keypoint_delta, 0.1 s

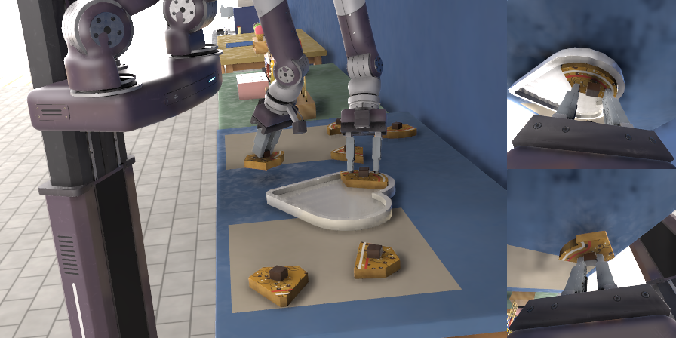R -14 424 1466, -33 87 36, -74 0 -67, 21. L 199 450 1350, -12 89 -44, 97 0 -25, 44. Base. Camera 498, -3 31 95, 100 9 0

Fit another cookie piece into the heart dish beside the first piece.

R525475491502502498507501506 L501487500500500501500500501 B500500500
